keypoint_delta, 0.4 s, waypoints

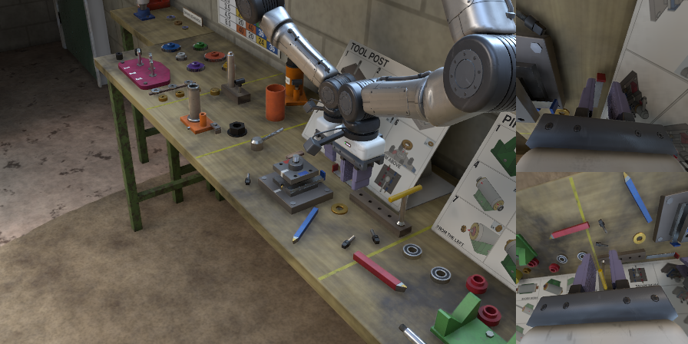R 190 640 952, 0 100 -1, -52 0 86, 24. L 194 760 1249, 3 100 1, 88 -3 48, 23. Base. Camera 818, 0 55 84, 100 1 0

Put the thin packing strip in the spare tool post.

R500500501500500499500500499 L500544499500500499500500499 B500500500
